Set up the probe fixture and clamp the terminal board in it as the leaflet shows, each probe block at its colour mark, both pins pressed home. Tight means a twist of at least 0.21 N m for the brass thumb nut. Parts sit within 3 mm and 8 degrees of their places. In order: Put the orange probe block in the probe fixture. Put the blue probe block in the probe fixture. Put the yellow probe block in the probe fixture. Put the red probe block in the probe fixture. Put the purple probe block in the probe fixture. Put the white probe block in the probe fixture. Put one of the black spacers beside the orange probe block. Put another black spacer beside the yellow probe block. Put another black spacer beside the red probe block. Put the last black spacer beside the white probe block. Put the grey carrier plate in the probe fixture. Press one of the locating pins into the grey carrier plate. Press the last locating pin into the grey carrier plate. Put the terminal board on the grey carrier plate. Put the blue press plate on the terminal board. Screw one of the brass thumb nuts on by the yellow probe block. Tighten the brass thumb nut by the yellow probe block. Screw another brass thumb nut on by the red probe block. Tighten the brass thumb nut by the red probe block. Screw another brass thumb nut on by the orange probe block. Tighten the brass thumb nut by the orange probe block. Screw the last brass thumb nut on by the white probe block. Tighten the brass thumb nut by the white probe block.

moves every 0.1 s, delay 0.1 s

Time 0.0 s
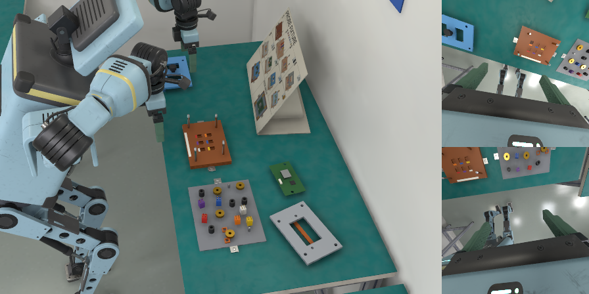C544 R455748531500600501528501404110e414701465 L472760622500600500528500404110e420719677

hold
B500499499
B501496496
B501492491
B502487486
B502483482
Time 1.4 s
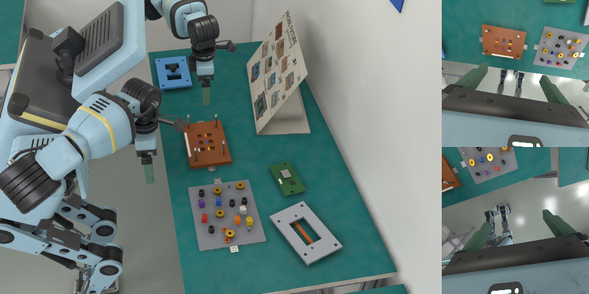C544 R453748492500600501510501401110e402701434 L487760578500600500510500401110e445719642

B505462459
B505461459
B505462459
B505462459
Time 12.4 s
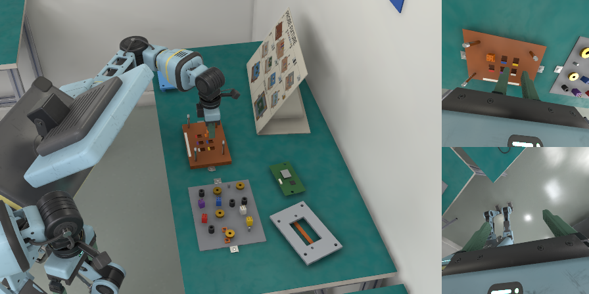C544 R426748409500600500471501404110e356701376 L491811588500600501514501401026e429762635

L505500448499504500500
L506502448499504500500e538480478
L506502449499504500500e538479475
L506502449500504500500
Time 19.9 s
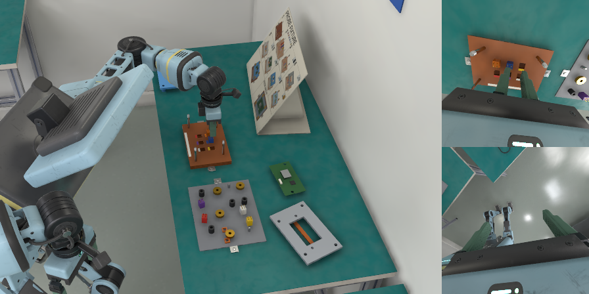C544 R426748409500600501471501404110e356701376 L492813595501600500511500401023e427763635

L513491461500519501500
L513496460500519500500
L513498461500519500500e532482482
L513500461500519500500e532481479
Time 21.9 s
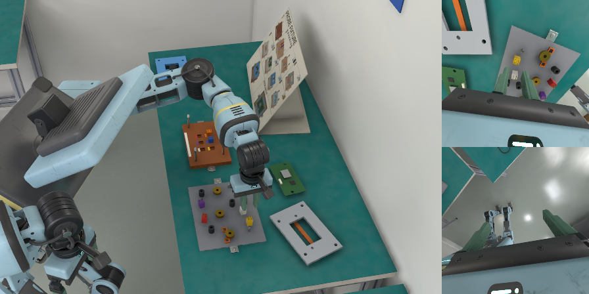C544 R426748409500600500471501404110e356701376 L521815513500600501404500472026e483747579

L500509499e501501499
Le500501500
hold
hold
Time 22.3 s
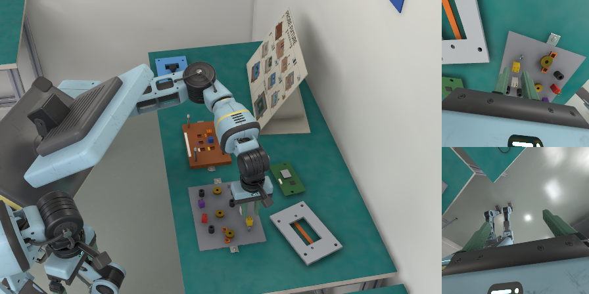C544 R426748409500600501471501404110e356701376 L521819512501600500403501475026e483748577

L500500500
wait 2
L500505500500501500500
L499511500501502500500
L499517500
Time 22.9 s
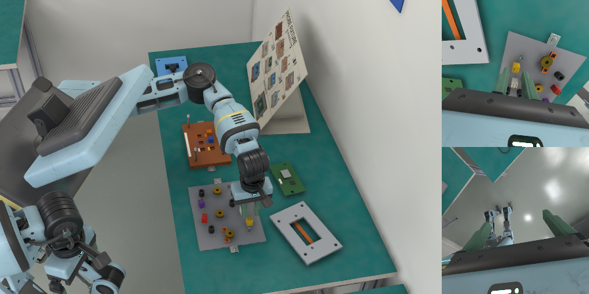C544 R426748409500600501471501404110e356701376 L521821512501600500403501476026e483749577

L500520500
L500517500
L500511500
L500505500
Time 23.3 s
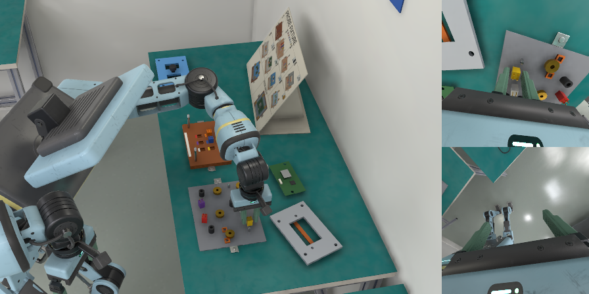C544 R426748409500600501471501404110e356701376 L521828512501600501403501477026e484753576

hold
hold
L500500500500500500474
hold
hold
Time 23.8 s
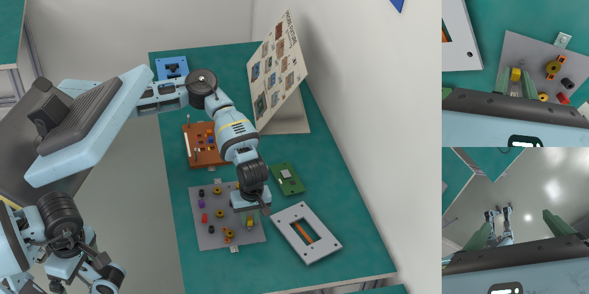C544 R426748409500600501471501404110e356701376 L521829512501600501403501477020e484753576

hold
L500497500
L500492500
L498483504499498500500
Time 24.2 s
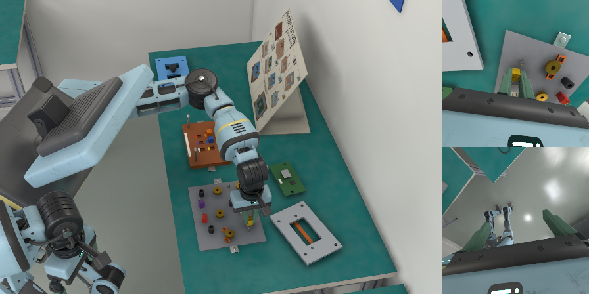C544 R426748409500600501471501404110e356701376 L521828512501600501403501477015e484753576

L496474511500494500500e495485513
L494471519500489501500e492484520
L490473526500485501500e488485527
L489479531500483500500
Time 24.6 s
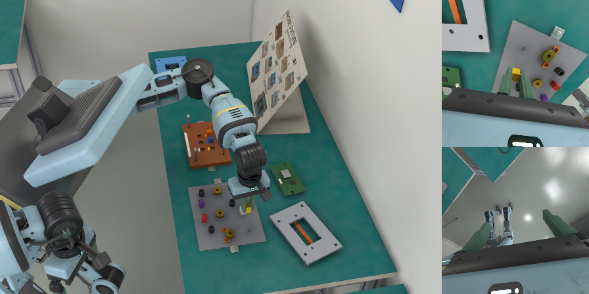C544 R426748409500600501471501404110e356701376 L519817518501600500406501465015e482748582

L488484533500482500500
L488487533500482501500
L488490533500482501500
L488492533501482501500
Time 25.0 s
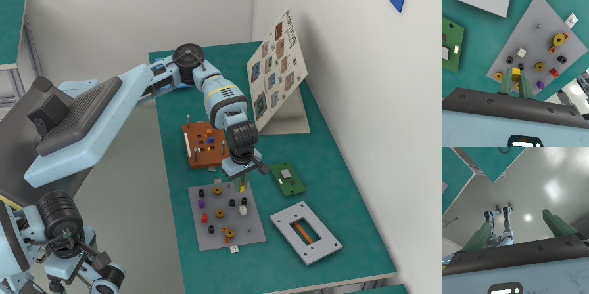C544 R426748409500600501471501404110e356701376 L513810532501600500419500442015e475745596

L488493533500482500500
L488495533500482500500e479500527
L489495533500482500500
L489494533501482500500
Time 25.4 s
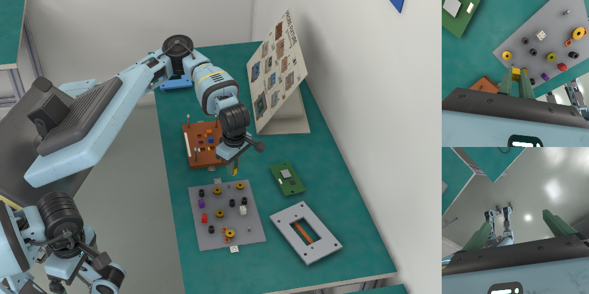C544 R426748409500600501471501404110e356701376 L508808546501600500438500422015e466745609

L488494533501482501500
L488494533500482501500
L488494533500482500500
L488494533500482500500
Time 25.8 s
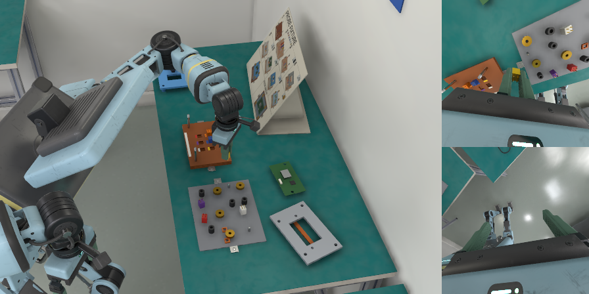C544 R426748409500600501471501404110e356701376 L503805561500600500461500408015e456748619

L489496533500481500500
L489498533500481500500
L489501533501482500500
L488508532501483500500
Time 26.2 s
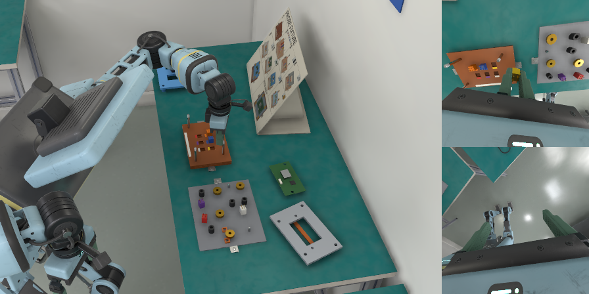C544 R426748409500600501471501404110e356701376 L498804575500600500489500401015e444754628

L488515532500483500500
L490522528500484501500
L493530522500487500500
L495533514500492500500
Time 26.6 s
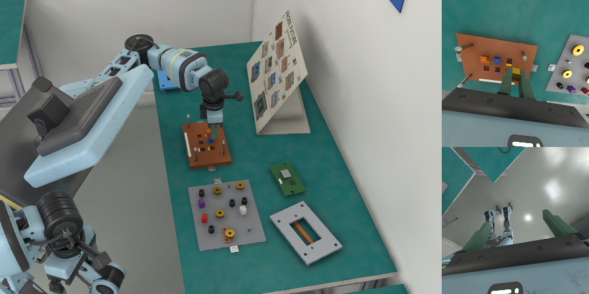C544 R426748409500600501471501404110e356701376 L493811588500600500513500401015e432761634

L497530508500496500500
L499523503
L500516501
L500508500
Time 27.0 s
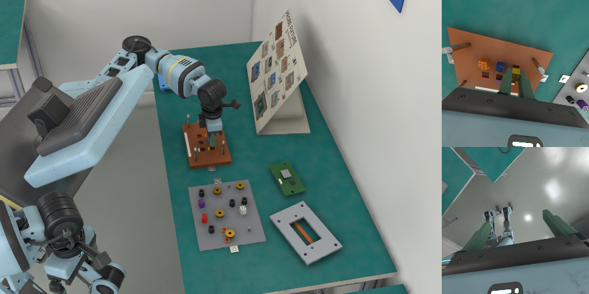C544 R426748409500600501471501404110e356701376 L492823591500600501519501402015e428763635

L500503500
hold
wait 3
L500501500
L500503500
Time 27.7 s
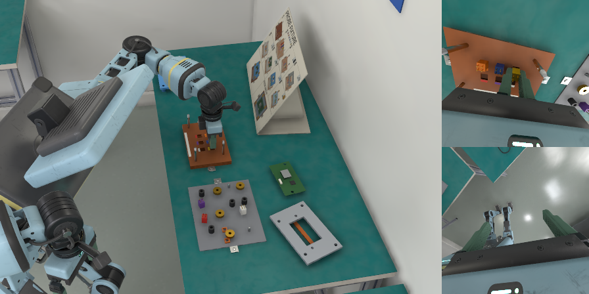C544 R426748409500600501471501404110e356701376 L492825591500600500519500402015e428763635

L500505500
L500505500
L500505500
L500505500
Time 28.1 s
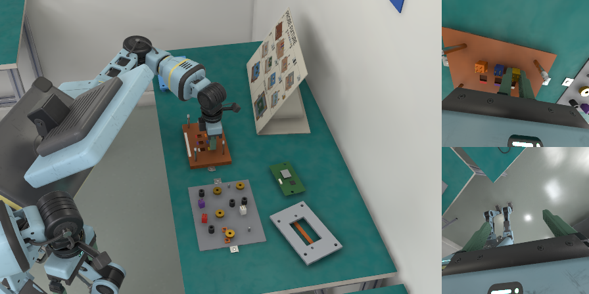C544 R426748409500600501471501404110e356701376 L492826591500600501519501402015e429763635

L500504500
hold
hold
L500501500500500500510
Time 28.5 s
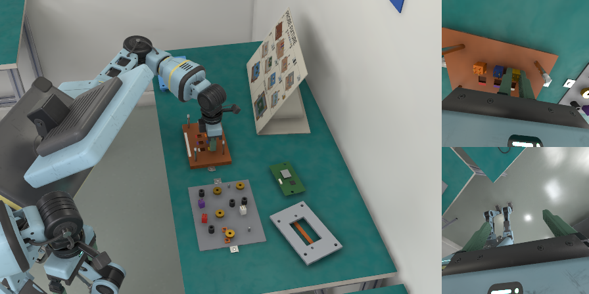C544 R426748409500600501471501404110e356701376 L492828591500600501519501402015e429763635

L500501500500500500508
hold
hold
L500497499
L500492500
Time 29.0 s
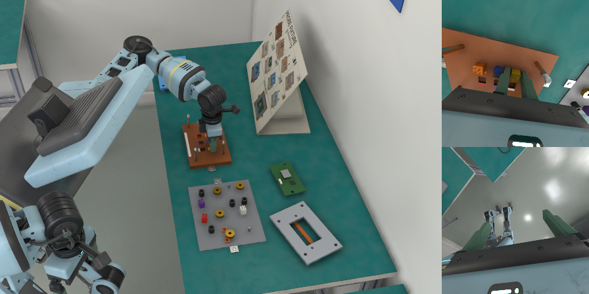C544 R426748409500600501471501404110e356701376 L492828591500600501519501402023e429763635

L500484499
L500475497
L500471489500501500500
L498474478500502500500
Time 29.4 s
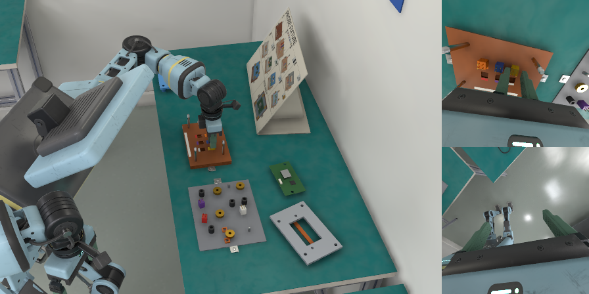C544 R426748409500600501471501404110e356701376 L492821591500600500519500402023e429762635

L497480466500504500503
L497486457500505500500
Re500500499 L497491452500505500500e533482485
L496495450500505500500
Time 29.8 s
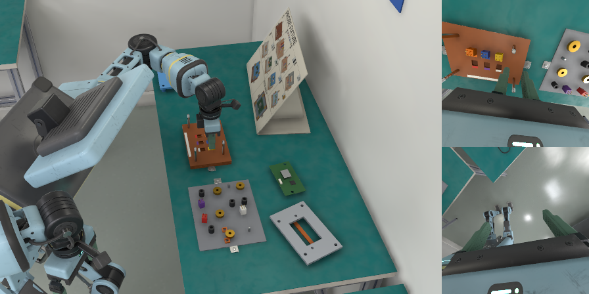C544 R426748409500600500471501404110e356701376 L491812577501600500513500401026e437759632

L496497449500505500500
L495501449500505501500
L496502449499505501500e537481469
L496502448499505500500e536481465
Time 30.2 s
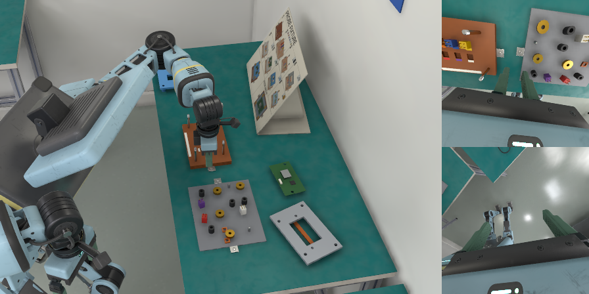C544 R426748409500600500471501404110e356701376 L489811555500600501506501400026e453750622

L497503449499505500500e535486461
L496504449499505500500e533489458
L497505451499505500500e529490459
L497507456500505500500
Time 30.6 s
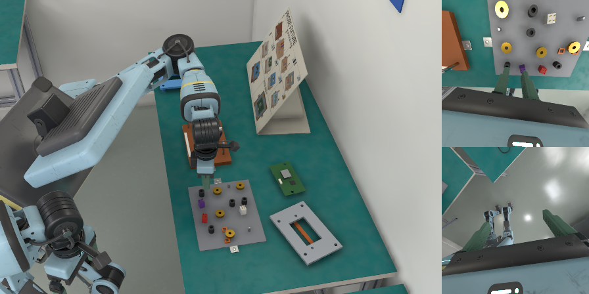C544 R426748409500600500471501404110e356701376 L488812532500600501499501400026e468743605

L497510464500504500500
L498512472499503500500
L499513483
L500511493
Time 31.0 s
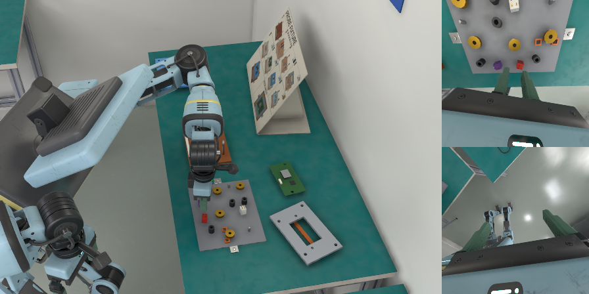C544 R426748409500600501471501404110e356701376 L487816516500600501492501400026e477743590

L500507499
hold
hold
L500500500
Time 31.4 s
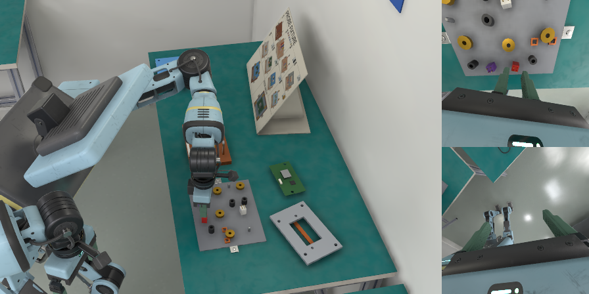C544 R426748409500600501471501404110e356701376 L487819514500600500492500400026e479744588

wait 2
L500505500
L501511500500501500500
L501517500
L500520500e503507495
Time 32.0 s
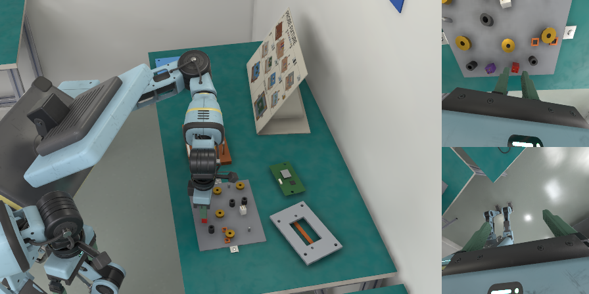C544 R426748409500600501471501404110e356701376 L487822514500600500492500400026e479746588

L500517500
L500511500
hold
L500501500
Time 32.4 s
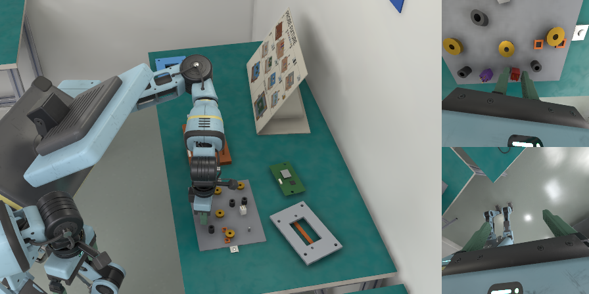C544 R426748409500600501471501404110e356701375 L487829514500600501491501400026e480748587

L500500500500500499474
hold
hold
hold
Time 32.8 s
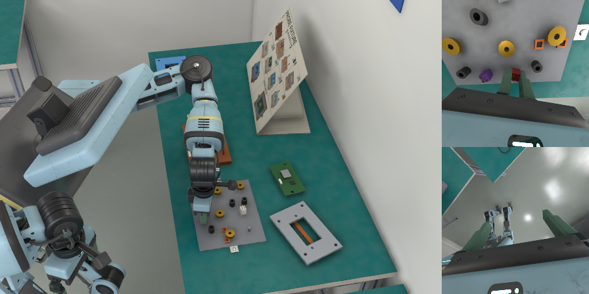C544 R426748409500600501471501404110e356701375 L487829514501600501491501400015e480748587

L500499500
L500494500
L500487502
L500477509
L499470518500499501500
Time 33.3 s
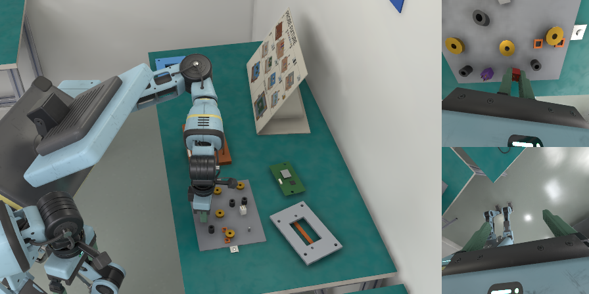C544 R426748409500600501471501404110e356701375 L487826514501600500491500400015e479747587

L498470528500497501500
L497474538501496500500e476490538
L497480546501496500500
L496485551500496500500
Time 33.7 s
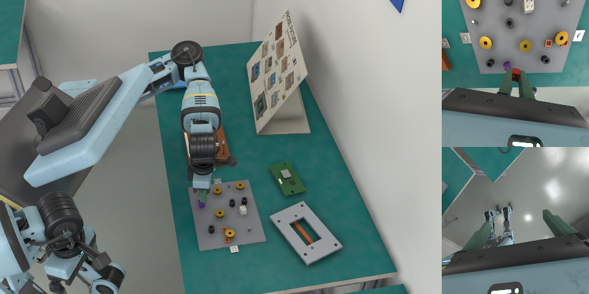C544 R426748409500600501471501404110e356701375 L486814526501600500495500400015e472743600

L496490554500495501500
L496494555501495501500
L497495555501495500500
L497496555501496500500
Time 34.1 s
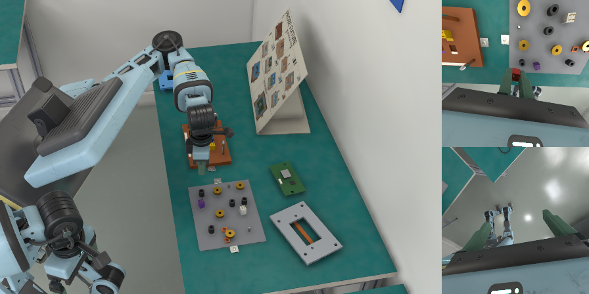C544 R426748409500600501471501404110e356702375 L484809549500600500502500400015e455749620

L497496555501495500500
L497497555501495500500
L497499556501495500500
L497501556501495500500
